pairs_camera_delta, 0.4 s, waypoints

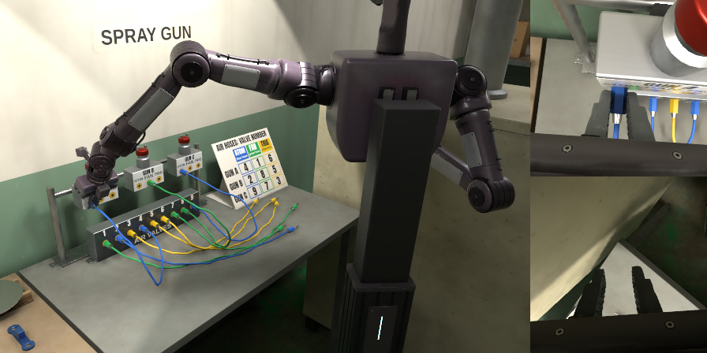R 464 -2 1631, -12 64 76, -7 76 -65, 28. L -524 80 1336, -40 65 64, 65 -28 70, 16. Base. Camera 846, 3 -92 -40

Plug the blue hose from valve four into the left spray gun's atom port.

R: position x=+1 y=+0 z=+0 rotation rx=+0.1 ry=+0.0 rz=+0.0 | L: position x=+2 y=+0 z=-1 rotation rx=+0.0 ry=+0.0 rz=-0.1 grip=+15 | base forward=+0 left=+0 turn_left=+0.0
